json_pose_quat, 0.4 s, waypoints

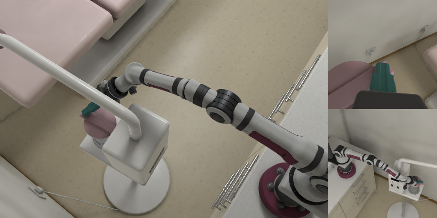R 185 -670 920, 60 -44 -67, -56 -83 5, 0. Camera 347 -259 1849, -32 -21 -92, -59 81 2
{"arm": {"position": [0.185, -0.670, 0.920], "rotation": [0.140, 0.876, -0.257, 0.383], "gripper": 0.000}}

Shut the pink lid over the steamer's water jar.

{"arm": {"position": [0.180, -0.669, 0.928], "rotation": [0.137, 0.877, -0.257, 0.383]}}
